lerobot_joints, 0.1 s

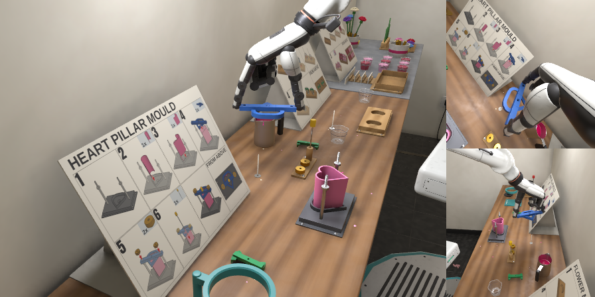R joints -36 3 111 -9 34 -7, 519 364 216, -1 1 -100, 82 57 0, 93, tips 21 -11 176, 21 144 177, 9 63 89, -15 61 79, -31 60 72. Torso joints 426. Base. Camera 25 1139 560, 56 -69 -46, -77 -63 0
{"j1.pos": -36.4, "j2.pos": 3.2, "j3.pos": 110.6, "j4.pos": -9.4, "j5.pos": 33.8, "j6.pos": -6.6, "grip.pos": 69, "thumb_x.pos": 21.4, "thumb_y.pos": -11.4, "thumb_z.pos": 176.2, "index_x.pos": 21.4, "index_y.pos": 143.6, "index_z.pos": 177.4, "middle_x.pos": 9.2, "middle_y.pos": 63.2, "middle_z.pos": 89.2, "ring_x.pos": -14.7, "ring_y.pos": 60.9, "ring_z.pos": 79.3, "little_x.pos": -31.2, "little_y.pos": 59.7, "little_z.pos": 71.8, "t1.pos": 426.4, "forward.pos": 0.0, "left.pos": 0.0, "turn_left.pos": 0.0}

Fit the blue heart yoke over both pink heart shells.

{"j1.pos": -40.9, "j2.pos": 1.4, "j3.pos": 111.8, "j4.pos": -26.6, "j5.pos": 37.4, "j6.pos": 16.8, "grip.pos": 58, "thumb_x.pos": 21.7, "thumb_y.pos": 24.5, "thumb_z.pos": 180.2, "index_x.pos": 22.5, "index_y.pos": 107.7, "index_z.pos": 181.8, "middle_x.pos": 9.3, "middle_y.pos": 63.3, "middle_z.pos": 89.2, "ring_x.pos": -15.1, "ring_y.pos": 61.3, "ring_z.pos": 78.8, "little_x.pos": -30.5, "little_y.pos": 59.6, "little_z.pos": 71.8, "t1.pos": 426.4, "forward.pos": 0.0, "left.pos": 0.2, "turn_left.pos": 0.0}
